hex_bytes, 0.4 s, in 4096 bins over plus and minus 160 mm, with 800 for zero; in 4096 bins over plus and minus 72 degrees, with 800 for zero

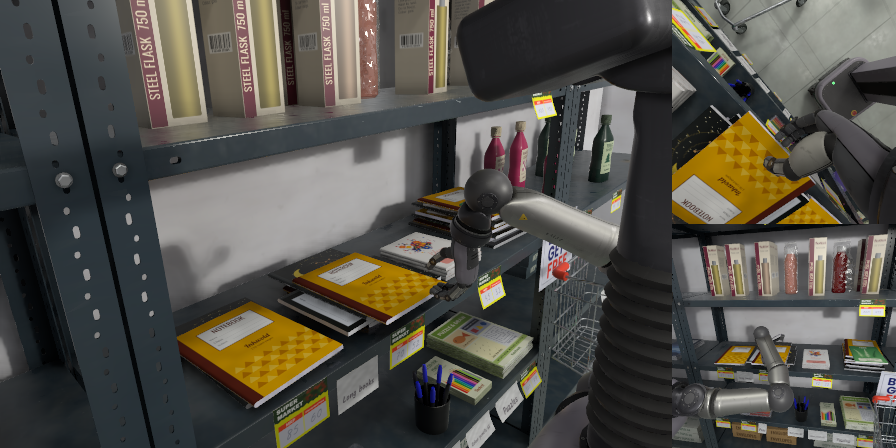R 162 369 767, -59 53 61, 37 85 -37, 26, tips 13 20 104, 18 59 106, 3 59 105, -10 60 102. Base. Camera 459, -2 32 95, 100 5 0

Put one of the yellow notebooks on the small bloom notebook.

7FA8638477FD7F87FEAB4800800800800800800800800800800800800800800800
